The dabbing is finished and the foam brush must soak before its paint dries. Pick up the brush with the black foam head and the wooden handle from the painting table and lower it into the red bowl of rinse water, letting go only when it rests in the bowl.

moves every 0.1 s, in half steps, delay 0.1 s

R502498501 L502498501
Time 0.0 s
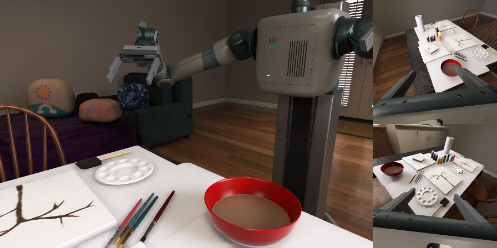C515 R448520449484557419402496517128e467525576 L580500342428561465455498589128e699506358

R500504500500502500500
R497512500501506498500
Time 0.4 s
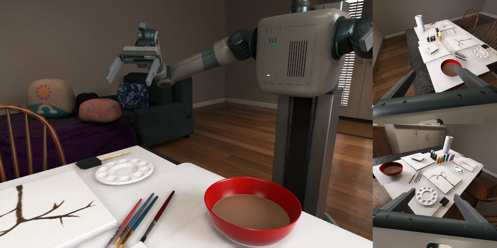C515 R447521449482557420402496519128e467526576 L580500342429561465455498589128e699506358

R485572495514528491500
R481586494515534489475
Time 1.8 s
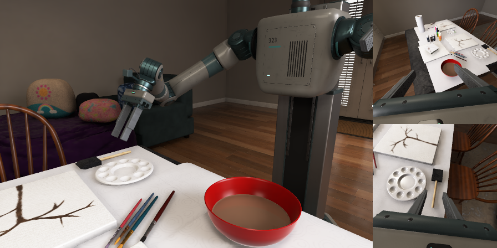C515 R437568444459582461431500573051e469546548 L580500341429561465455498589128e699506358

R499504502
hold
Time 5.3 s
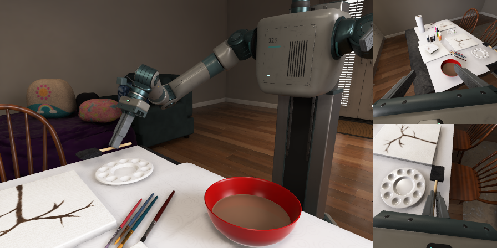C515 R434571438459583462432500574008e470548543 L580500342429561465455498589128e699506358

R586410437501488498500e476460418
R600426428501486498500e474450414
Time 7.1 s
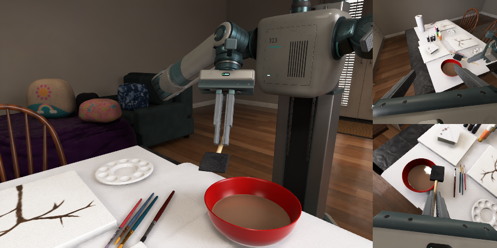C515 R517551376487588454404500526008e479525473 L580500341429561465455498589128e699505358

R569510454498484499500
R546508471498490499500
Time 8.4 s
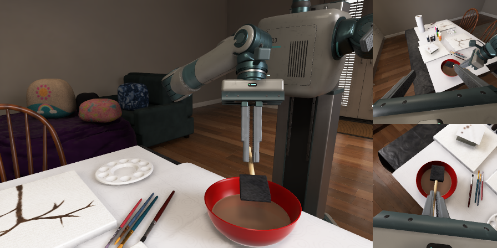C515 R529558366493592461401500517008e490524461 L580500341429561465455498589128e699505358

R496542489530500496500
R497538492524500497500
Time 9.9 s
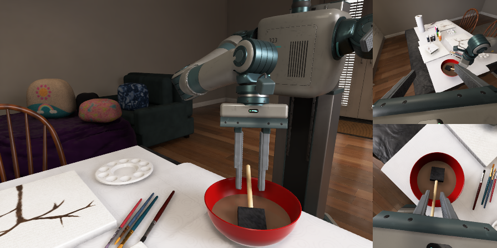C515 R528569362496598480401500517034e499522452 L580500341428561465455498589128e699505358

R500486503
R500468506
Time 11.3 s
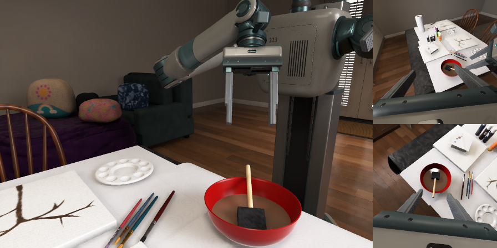C515 R531539377491589454402500518081e483513463 L580500341428561465455498589128e699505358

hold
hold
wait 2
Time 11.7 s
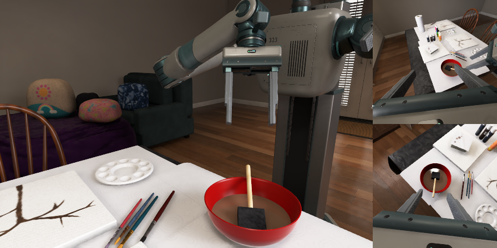C515 R531539377492589454402500518081e483513464 L580500341428561465455498589128e699505358

hold
hold
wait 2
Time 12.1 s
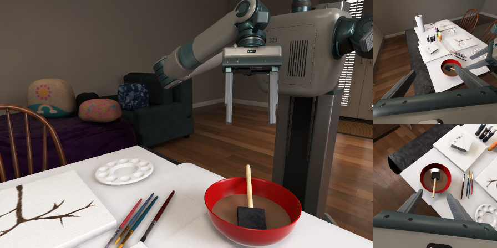C515 R531539377492589454402500518081e483513464 L580500341428561465455498589128e699505358

hold
hold
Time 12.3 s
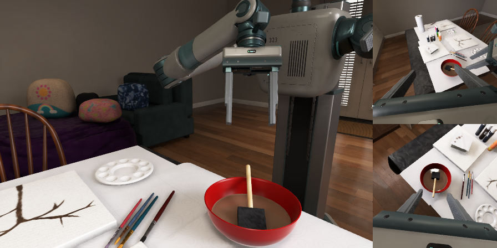C515 R531539377492589454402500518081e483513464 L580500341428561465455498589128e699505358

hold
hold
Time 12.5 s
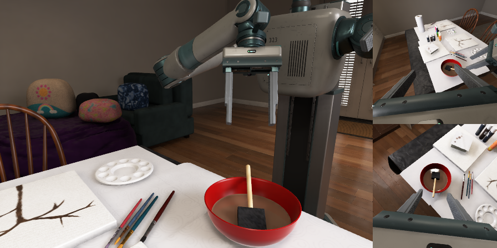C515 R531539377492589454402500518081e483513464 L580500341428561465455498589128e699505358

hold
hold
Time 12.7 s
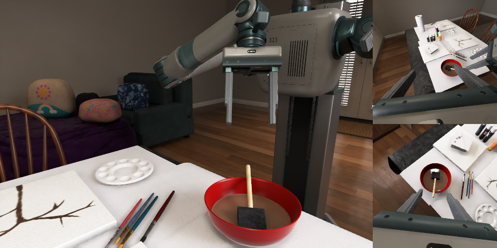C515 R531539377492589454402500518081e483513464 L580500341428561465455498589128e699505358

done
